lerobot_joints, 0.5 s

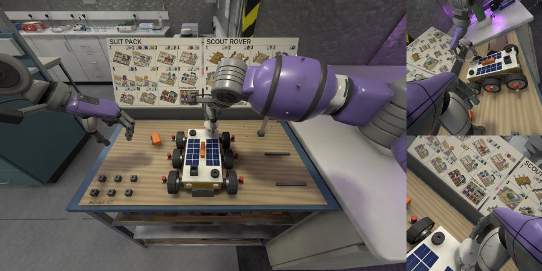R joints 112 30 -89 103 53 -76 69, 562 -27 994, 1 -1 -100, 99 14 0, 46, tips 15 15 124, 24 75 125, 7 75 126, -10 43 56. L joints 83 72 -47 113 100 -70 -24, 452 241 1030, 0 0 -100, -50 87 0, 39, tips 15 -19 124, 24 -74 126, 6 -74 125, -10 -40 66. Torso joints 438. Base. Head 0 45. Camera 165 0 1324, 71 0 -70, 0 -100 0
{"right_j1.pos": 112.2, "right_j2.pos": 29.6, "right_j3.pos": -88.6, "right_j4.pos": 102.8, "right_j5.pos": 52.7, "right_j6.pos": -76.1, "right_j7.pos": 69.3, "right_grip.pos": 47, "right_thumb_x.pos": 14.5, "right_thumb_y.pos": 14.7, "right_thumb_z.pos": 124.2, "right_index_x.pos": 24.2, "right_index_y.pos": 75.0, "right_index_z.pos": 125.4, "right_middle_x.pos": 6.6, "right_middle_y.pos": 75.4, "right_middle_z.pos": 125.7, "right_ring_x.pos": -9.9, "right_ring_y.pos": 43.1, "right_ring_z.pos": 55.9, "left_j1.pos": 82.9, "left_j2.pos": 72.1, "left_j3.pos": -47.4, "left_j4.pos": 113.1, "left_j5.pos": 100.1, "left_j6.pos": -70.2, "left_j7.pos": -23.9, "left_grip.pos": 41, "left_thumb_x.pos": 15.1, "left_thumb_y.pos": -19.5, "left_thumb_z.pos": 124.4, "left_index_x.pos": 24.0, "left_index_y.pos": -74.0, "left_index_z.pos": 125.6, "left_middle_x.pos": 6.4, "left_middle_y.pos": -73.7, "left_middle_z.pos": 125.3, "left_ring_x.pos": -9.9, "left_ring_y.pos": -40.5, "left_ring_z.pos": 65.8, "t1.pos": 437.7, "forward.pos": 0.0, "left.pos": 0.0, "turn_left.pos": 0.0, "pan.pos": 0.1, "tilt.pos": 44.7}

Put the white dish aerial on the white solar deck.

{"right_j1.pos": 113.0, "right_j2.pos": 13.3, "right_j3.pos": -89.9, "right_j4.pos": 88.8, "right_j5.pos": 53.8, "right_j6.pos": -106.5, "right_j7.pos": 112.9, "right_grip.pos": 31, "right_thumb_x.pos": 15.8, "right_thumb_y.pos": 27.6, "right_thumb_z.pos": 122.4, "right_index_x.pos": 23.6, "right_index_y.pos": 69.9, "right_index_z.pos": 124.5, "right_middle_x.pos": 6.5, "right_middle_y.pos": 68.5, "right_middle_z.pos": 124.2, "right_ring_x.pos": -9.9, "right_ring_y.pos": 43.2, "right_ring_z.pos": 55.8, "left_j1.pos": 82.8, "left_j2.pos": 72.1, "left_j3.pos": -47.4, "left_j4.pos": 113.1, "left_j5.pos": 100.1, "left_j6.pos": -70.2, "left_j7.pos": -24.0, "left_grip.pos": 41, "left_thumb_x.pos": 15.8, "left_thumb_y.pos": -18.7, "left_thumb_z.pos": 124.4, "left_index_x.pos": 24.0, "left_index_y.pos": -74.2, "left_index_z.pos": 125.6, "left_middle_x.pos": 6.1, "left_middle_y.pos": -74.0, "left_middle_z.pos": 125.3, "left_ring_x.pos": -9.9, "left_ring_y.pos": -40.5, "left_ring_z.pos": 65.9, "t1.pos": 437.7, "forward.pos": -0.3, "left.pos": 0.1, "turn_left.pos": 0.0, "pan.pos": 0.1, "tilt.pos": 44.7}
